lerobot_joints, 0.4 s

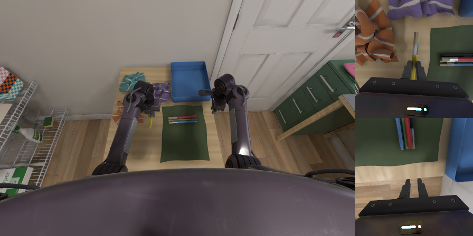R joints 18 -3 10 79 -44 -99 -56, 530 -218 841, 0 0 -100, 100 1 0, 19. L joints 16 -4 -8 78 -19 -95 23, 525 123 824, 0 0 -100, -9 -100 0, 13. Torso joints 807. Base. Camera 122 -3 1500, 49 -2 -87, -4 -100 0
{"right_j1.pos": 18.3, "right_j2.pos": -2.8, "right_j3.pos": 10.5, "right_j4.pos": 78.9, "right_j5.pos": -44.1, "right_j6.pos": -98.6, "right_j7.pos": -55.7, "right_grip.pos": 17, "left_j1.pos": 16.1, "left_j2.pos": -3.7, "left_j3.pos": -8.4, "left_j4.pos": 78.1, "left_j5.pos": -19.0, "left_j6.pos": -94.5, "left_j7.pos": 22.8, "left_grip.pos": 12, "t1.pos": 806.6, "forward.pos": 0.0, "left.pos": 0.0, "turn_left.pos": 0.0}

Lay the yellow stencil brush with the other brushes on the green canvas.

{"right_j1.pos": 18.3, "right_j2.pos": -2.8, "right_j3.pos": 10.5, "right_j4.pos": 78.9, "right_j5.pos": -44.2, "right_j6.pos": -98.6, "right_j7.pos": -55.7, "right_grip.pos": 17, "left_j1.pos": 16.8, "left_j2.pos": -4.6, "left_j3.pos": -10.1, "left_j4.pos": 77.1, "left_j5.pos": -23.2, "left_j6.pos": -94.4, "left_j7.pos": 17.6, "left_grip.pos": 8, "t1.pos": 806.6, "forward.pos": 0.1, "left.pos": 0.1, "turn_left.pos": 0.0}
